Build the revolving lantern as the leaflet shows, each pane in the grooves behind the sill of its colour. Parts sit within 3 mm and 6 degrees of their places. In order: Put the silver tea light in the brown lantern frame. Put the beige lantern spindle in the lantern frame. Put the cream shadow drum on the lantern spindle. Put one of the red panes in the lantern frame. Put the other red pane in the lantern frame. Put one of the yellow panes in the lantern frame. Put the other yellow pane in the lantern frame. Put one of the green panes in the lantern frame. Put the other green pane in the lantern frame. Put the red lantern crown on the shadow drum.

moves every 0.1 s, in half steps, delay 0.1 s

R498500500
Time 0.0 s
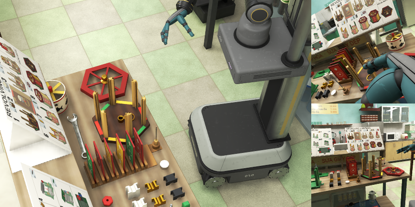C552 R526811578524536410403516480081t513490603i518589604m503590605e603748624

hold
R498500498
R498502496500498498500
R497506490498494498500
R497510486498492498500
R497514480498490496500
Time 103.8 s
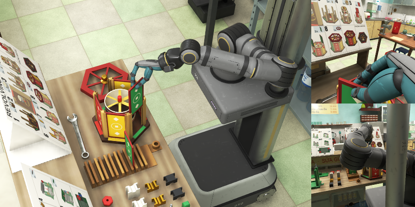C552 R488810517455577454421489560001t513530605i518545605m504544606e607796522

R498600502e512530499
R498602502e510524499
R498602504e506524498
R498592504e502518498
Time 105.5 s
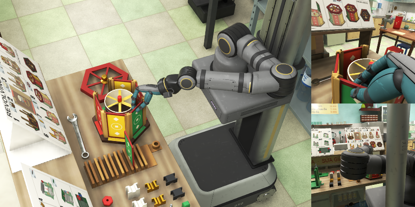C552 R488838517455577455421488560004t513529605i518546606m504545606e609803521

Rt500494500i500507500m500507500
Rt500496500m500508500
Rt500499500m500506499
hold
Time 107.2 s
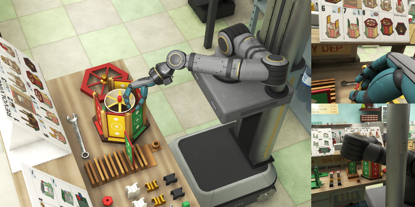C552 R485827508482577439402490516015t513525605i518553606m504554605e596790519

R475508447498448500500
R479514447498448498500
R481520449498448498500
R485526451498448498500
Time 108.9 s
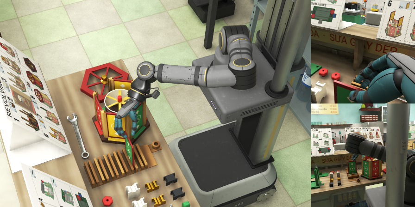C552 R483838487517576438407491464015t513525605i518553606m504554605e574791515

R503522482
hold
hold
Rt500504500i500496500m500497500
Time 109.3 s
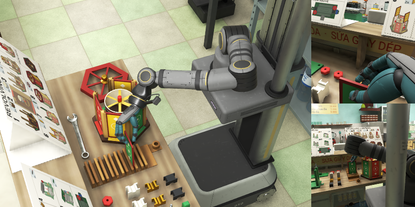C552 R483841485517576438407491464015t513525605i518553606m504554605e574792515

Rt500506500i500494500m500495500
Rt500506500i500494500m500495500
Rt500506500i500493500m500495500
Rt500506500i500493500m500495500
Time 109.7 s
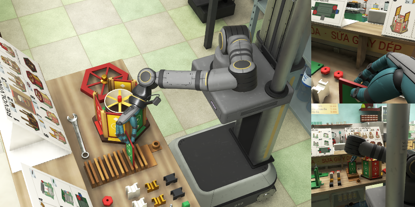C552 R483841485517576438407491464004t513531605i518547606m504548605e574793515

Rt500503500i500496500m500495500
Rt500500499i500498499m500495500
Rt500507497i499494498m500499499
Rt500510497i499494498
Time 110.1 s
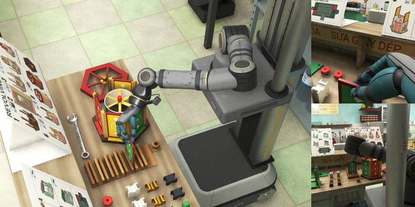C552 R483841485517576438407491464002t513530606i518545606m503545606e574792515

hold
hold
R498478502m500499499
R498452502e506484506
R498416500e511470511
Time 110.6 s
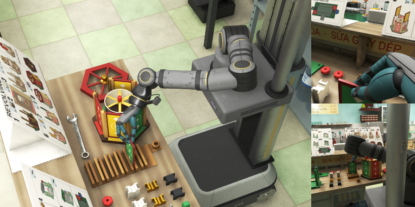C552 R483840485517577438407491464001t512531605i517544606m503546605e575791515

R498390502500502500500e515462515
R492374504500512500500e521460517
R485368511498526500500e529464516
R477370521498536500500e529470514
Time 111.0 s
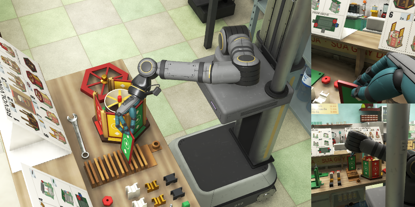C552 R483824485515577437406491467001t512531605i517544606m503546605e578786517

R472374532498544500500e525478511
R465384548498546500500
R461396560500546500500
R456412577500548500500
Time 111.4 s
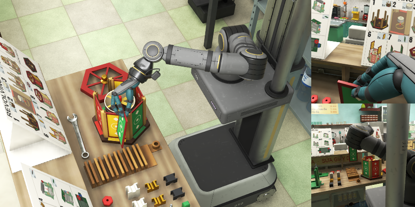C552 R478804490500576435401491489001t512531605i517543606m503546605e580782519

R455424589500548500500t503510497i500497499e486496503
R452440601500548502500e480500499
R452452609500546502500e472504498
R450466617500546500500
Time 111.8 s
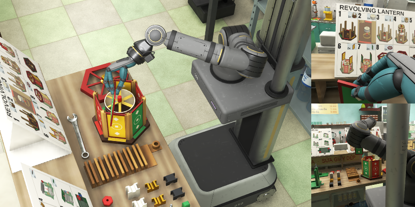C552 R470793504484576437401491515001t512531605i518544606m503546605e578782519

R451478621500546500500
R453492625500548500500
R457506625500548500500e464514496
R465520618500546500500e467522492
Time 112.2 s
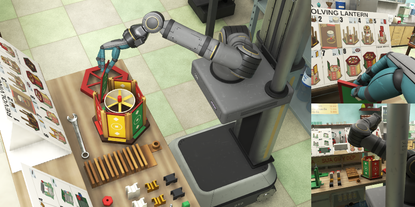C552 R462789523469576443408491539001t513531605i518544606m503546605e572782519

R472532604500542502500e471528490
R482540575500532500500
R489542549500524500500
R495532524
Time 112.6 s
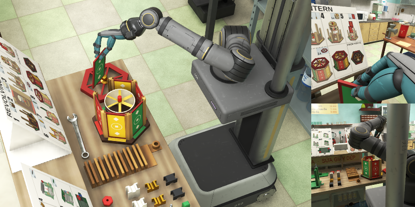C552 R457794538457576451419491557001t513531605i518544606m503546605e569786518

hold
hold
hold
hold
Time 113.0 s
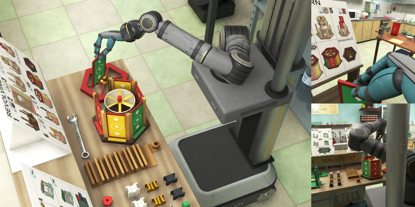C552 R457797540455576453421491561001t513531605i518544606m503546605e569787517

R498502502498504496500
R498504502496506492500
R496506502493508490500
R496506502493510488500
R496506502493510488500
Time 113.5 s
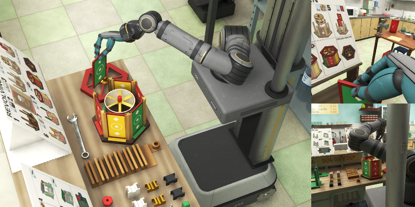C552 R457798540456576453422495563001t513531605i518544606m503546605e568787517

R498506502493510488500
R498504500
hold
R498500502498502498500
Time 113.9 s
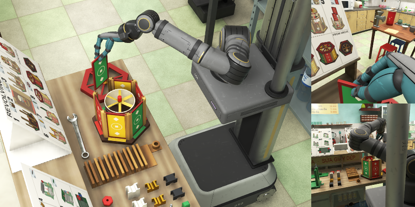C552 R457799540458577452426502567001t513531605i518544606m503546605e566787518

hold
hold
hold
R500506502
R500512502
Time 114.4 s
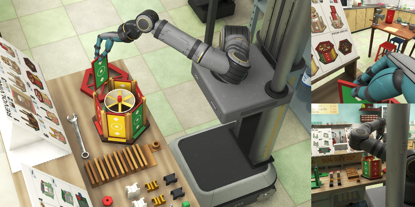C552 R457799540459577452426502568001t513531605i518544606m503546605e566787518

R500516500
R498518500
hold
hold
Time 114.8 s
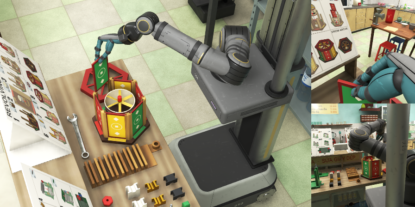C552 R457802540458577452426502568001t513531605i518544606m503546605e567787517

R500502502
hold
hold
hold
R498518502
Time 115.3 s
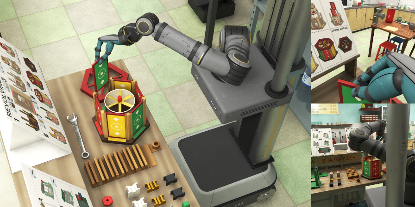C552 R457802540459577452426502568001t513531605i518544606m503546605e567787517

R498538502e502514494
R498566502e504522492
R500584500500498498500e505526490
R500596502e505532488
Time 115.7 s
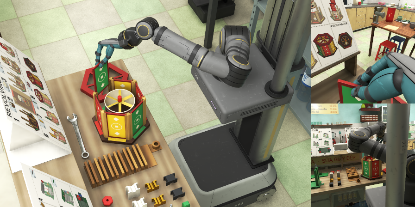C552 R457810540459577452426503567001t513531605i518544606m503546605e568790516

R500600502
R500602502
R500600502
R500590502
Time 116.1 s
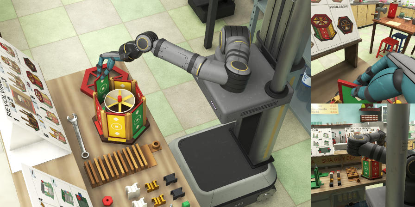C552 R457826540460578451426503567001t513531605i518544606m503546605e568795515

R500578502e500530492
R500556502
R500538502
R500520502
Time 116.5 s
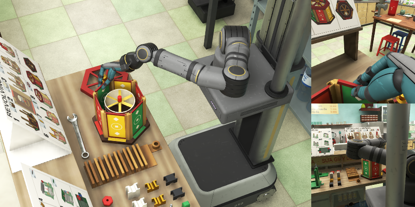C552 R457836540460578452426503567001t513532605i518544606m503546605e568799514

hold
hold
hold
R498500500498500500500
hold
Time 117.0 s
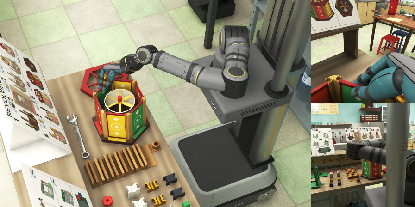C552 R457838540460578452426503567001t513532605i518544606m503546605e568799514

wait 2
Rt502507498i500497499
R500500502t501502500i500499500m500499500
Rt500499500i500501500m500501500
Rt500499500m500502500
Rt500498500i500502501m500502500
Rt500498500i500503501m500503500
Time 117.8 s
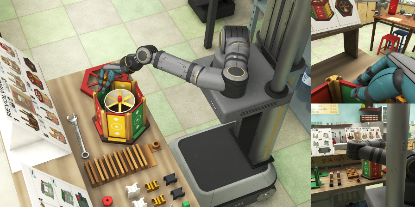C552 R457838540459577451426503567005t513530606i518545606m503548605e568799514

Rt500495499i500508500m500506500
Ri499510499m500506500
Ri500507499m500503500
Rt500499500i500503499
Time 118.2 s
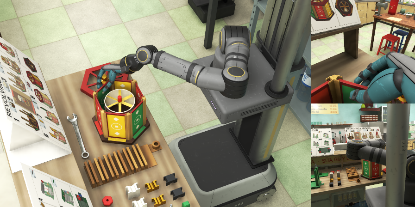C552 R457838540459577451426503567016t512525605i517554606m503554605e568799514

hold
hold
R504478508t500495500i500505500m500505500
R511458519500502500500t500490500i500510500m500511500
R523442549498512506500t500488500i500512500m500512500
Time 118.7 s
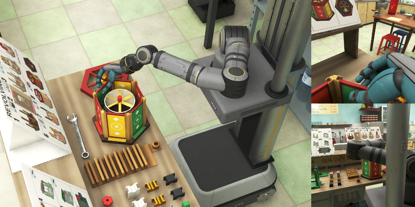C552 R457836540459577451426503567020t512523605i518556605m503555605e568798514

R530442578495526512500i500508500m500508500e522488501
R536466606493536516500e520504497
R537498622491542519500e514520491
R535536622491544519500e500538492
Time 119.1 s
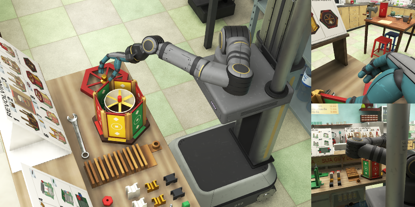C552 R462829552449573455435501576039t512513605i518565606m503565605e571797514

R531566618491546521500
R522590607491546521500
R513606597493546520500
R502616578493544518500
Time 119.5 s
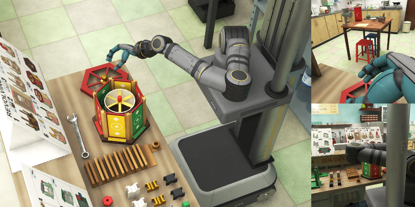C552 R465838570431564466455499589040t512513605i518565605m503565605e569807512

R491618561493542518500
R480602537495532512500
R475578517496520508500
R478548505
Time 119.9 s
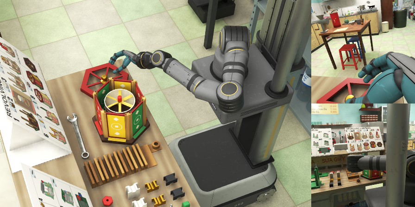C552 R463855580420557479475499597040t512513605i518565605m503565605e566819513

hold
R494510500
hold
hold
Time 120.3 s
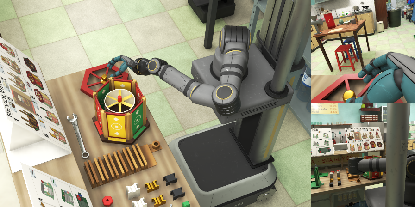C552 R461860580419556481477500597040t512513605i518565605m503565605e564821513

hold
R490510499
R482520497
R474530495
R472534496
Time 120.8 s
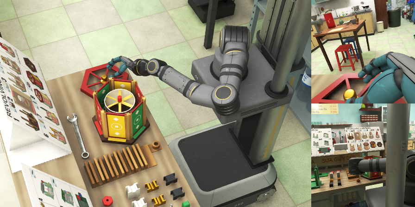C552 R460862580419556481477499597040t512513605i518565605m503565605e563823514

R472534496
R476530497
R482522499
R490512499
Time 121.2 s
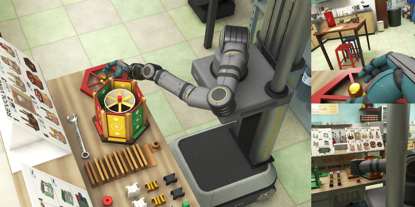C552 R456867579419556481477499597040t512513605i518565605m503565605e560825515

hold
Rt500505500i500497500m500497500
Rt500508500i500495500m500495500
Ri500495500
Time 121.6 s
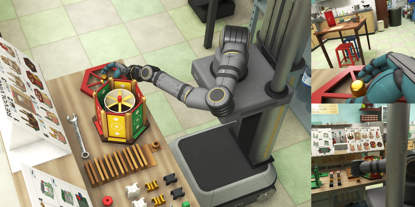C552 R455868579419556481477499597039t512513605i518565606m503565605e560826515

Rt500506500i500494500m500495500
Rt500506500i500494500m500495500
Rt500505500i500494500m500495500
Rt500505500i500494500m500495500
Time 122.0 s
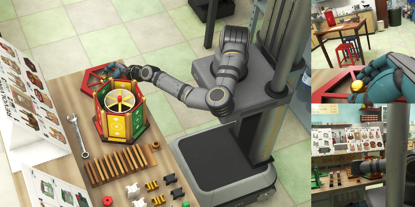C552 R455868579419556481477500597023t513522605i518557606m503558605e560826515

Rt500500499i500498500m500495500
Rt500502499i500498499m500499500
Rt501508498i500496498
Rt501513497i500493498m500499499
Rt501515496i500492498m500497498
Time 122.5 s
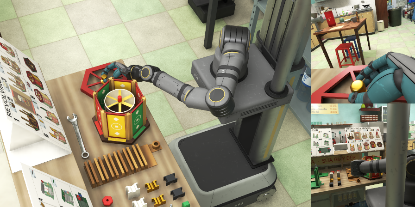C552 R455868579419556481477500597020t513523605i518555605m503555605e560826515

hold
Rt501512497i499491498
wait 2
R498480502
R498456502
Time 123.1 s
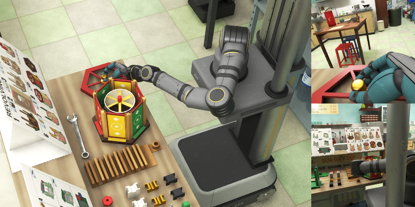C552 R455868579419556481477500597018t513525605i518555606m503555605e560826515

R492420504500494500500
R486392509500490500500
R483370511500486498500
R482358509500482498500
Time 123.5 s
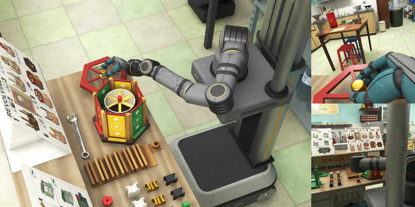C552 R454856579420556479474500597018t512525605i518555606m503555605e558816514

R486354499500480500500
R493354486500478500500
R504360464500478500500
R515372441500476500500e548420503
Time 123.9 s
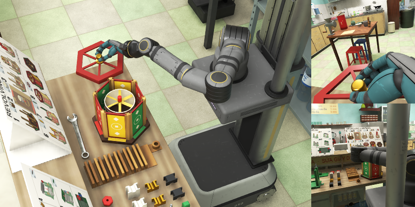C552 R452833578423556470464500593018t512525605i518555606m503555605e557801516

R527394416502474500500e572442496
R538420396500474500500e590462493
R547448381500474498500e604480490
R555472373500476498500
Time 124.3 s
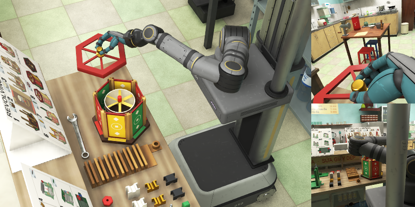C552 R456817564428557460451499587018t512525605i518555606m503555605e570793515

R559492371500476498500
R559508371500476500500
R557522375500474500500
R554534385500474498500
